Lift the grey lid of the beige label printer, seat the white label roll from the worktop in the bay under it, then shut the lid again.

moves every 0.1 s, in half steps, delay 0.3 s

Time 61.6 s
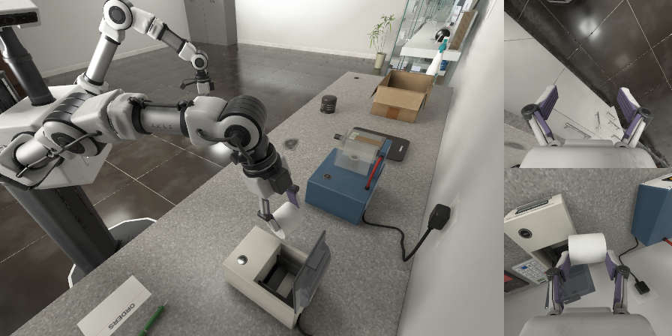C538 R514595332534594496568478570058e419551352 L441621521500600500483500599096e377521510

R493502470
hold
hold
R496498502
hold
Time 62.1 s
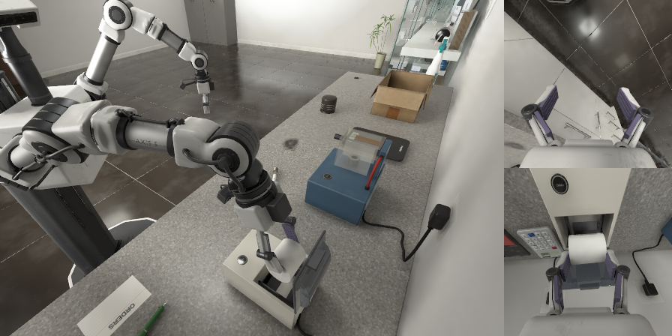C538 R513598315537591481556495582058e416550345 L441621521500600500483500599096e377521510

R496510502501500502500
R498532501502500504500
R500556500504500507500
R503568501505500509500
R500570500505500509500
R498560501504500507500
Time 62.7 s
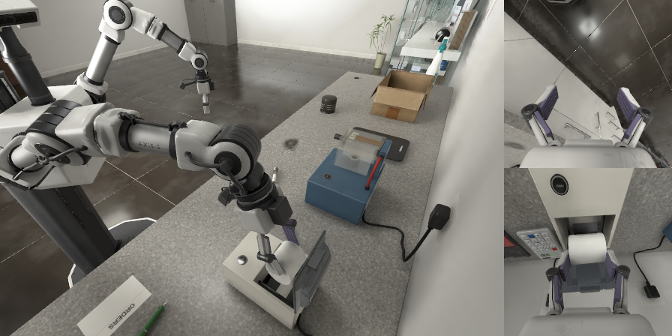C538 R513601315536591481557495582058e417552345 L441621521500600500483500599096e377521510

R496544500
R495522503503498501500
R495506503
R495500503
hold
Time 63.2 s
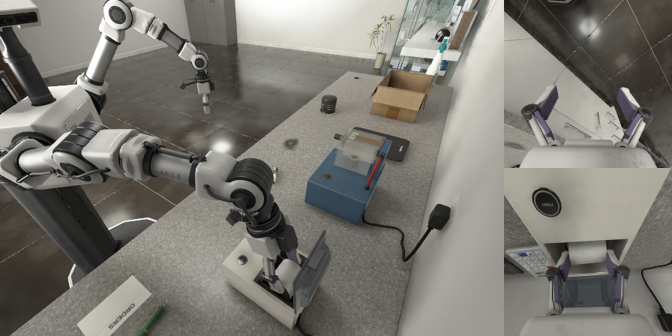C538 R515617314530594484557496582058e422562345 L441621521500600500483500599096e377521510

hold
R496500502498502501510
hold
hold
R495498503500500500500
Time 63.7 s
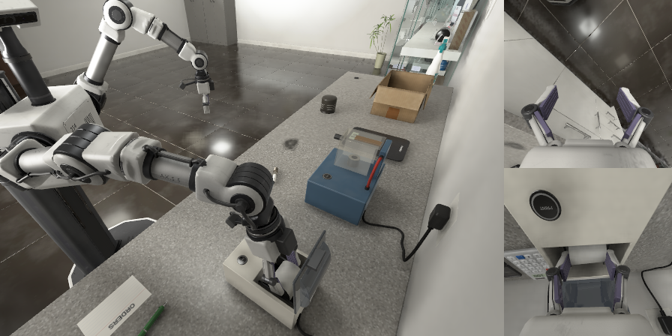C538 R515618314530594485556495583058e422563345 L441621521500600500483500599096e377521510

R493484504
R492464502496500502500
R494432501492502498500
R496402502484502491500
R500378500478502480500
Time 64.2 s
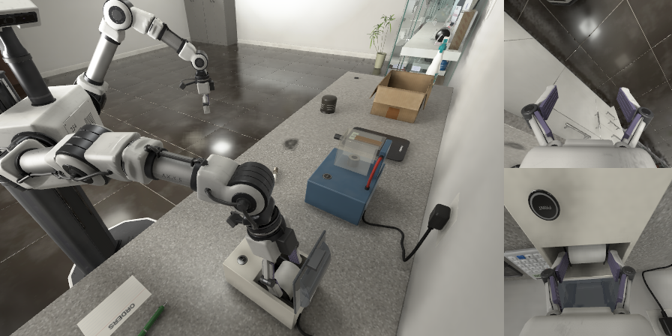C538 R515617314529594485557496582068e422563345 L441621521500600500483500599096e377521510

R506368494474502469500
R523384480473502463500
R549422464472500461500
R557476459476500470500
R544524469485500481500
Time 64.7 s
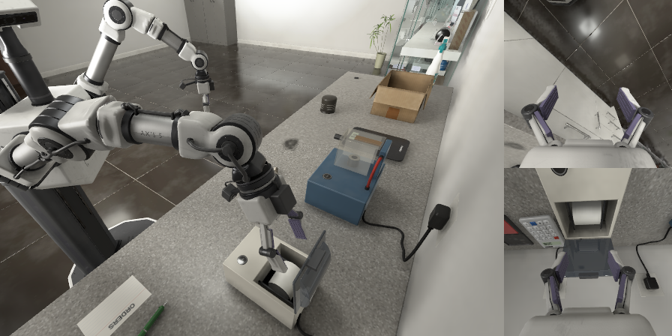C538 R516591313542585470558500581068e417550347 L441621521500600500483500599096e377521510

R509544495499500498500
R465538524514500517500
R436534542526500534500
R430538548530500543500
R437552546531500544500
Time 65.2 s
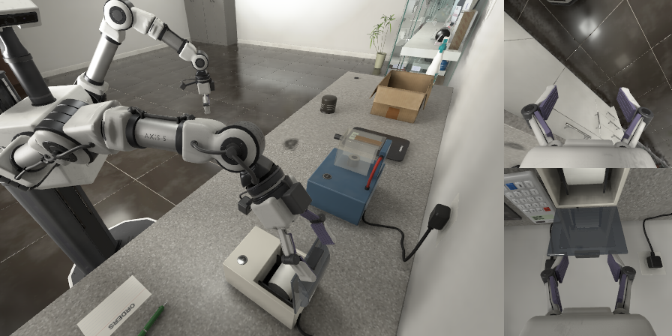C538 R525590307554575461558500581068e418552347 L442621521500600500483500599096e377521510

R445566542527500537500
R457566530520500528500
R468556520513500520500
R479540512509500511500
R486524508
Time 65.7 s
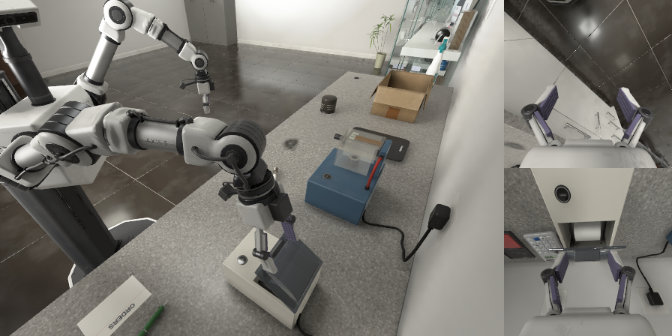C538 R511602317528594480558500581068e419553347 L441621521500600500483500599096e377521510

R493514504
R495506503
R495504503
hold
R496504502
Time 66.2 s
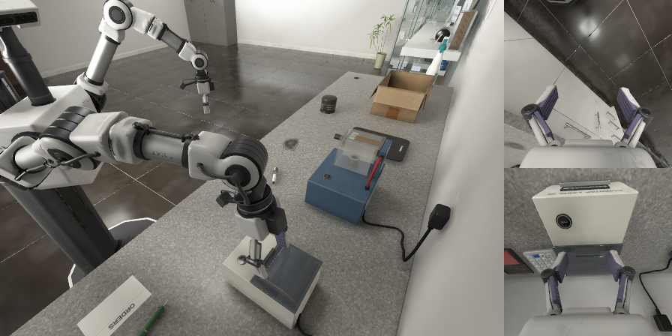C538 R508610319522596485558500581068e419555346 L441621521500600500483500599096e377521510

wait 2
R487482509501500502528
R476456515
R463420525
R454402532
R456408531
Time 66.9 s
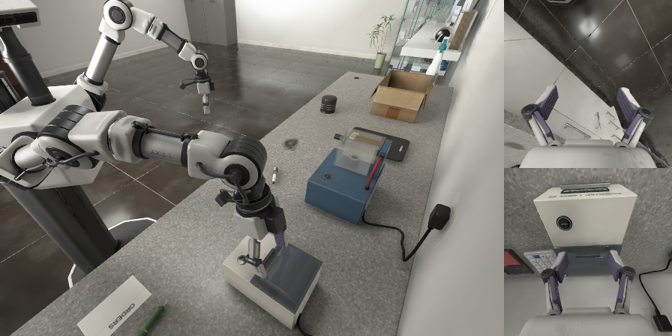C538 R507608320521597485558500581071e419554346 L441621521500600500483500599096e377521510

R467432523
R483464511 L500500500
hold
R496498502
hold
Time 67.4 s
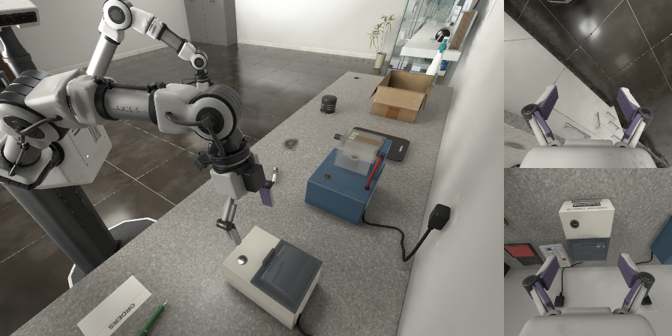C538 R499589325522596485558500581096e409540347 L441621521500600500483500599096e377521510

hold
hold
hold
hold
hold
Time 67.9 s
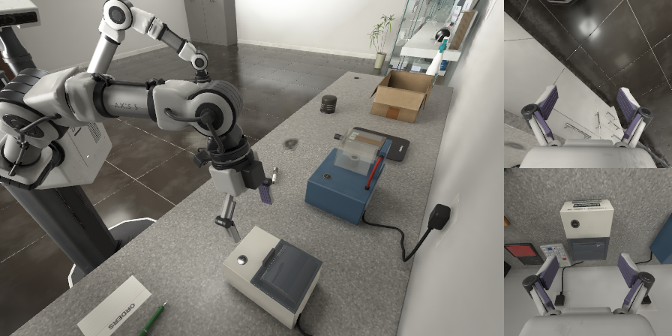C538 R499589325521597485558500581096e409539347 L441621521500600500483500599096e377521510

hold
hold
hold
hold
hold
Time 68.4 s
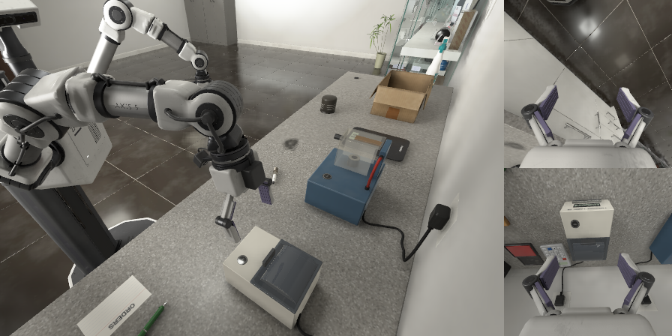C538 R499589325521597485558500581096e409539347 L441621521500600500483500599096e377521510

hold
hold
hold
hold
hold
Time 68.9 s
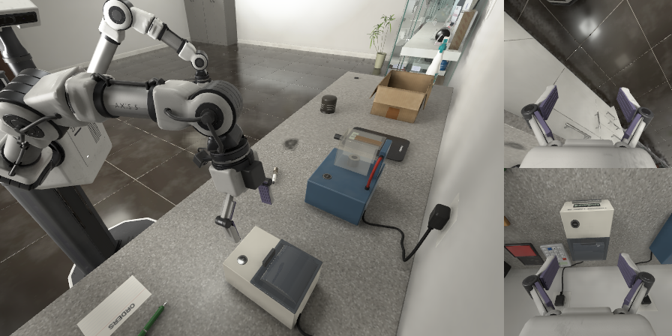C538 R499589325521597485558500581096e409539347 L441621521500600500483500599096e377521510

done
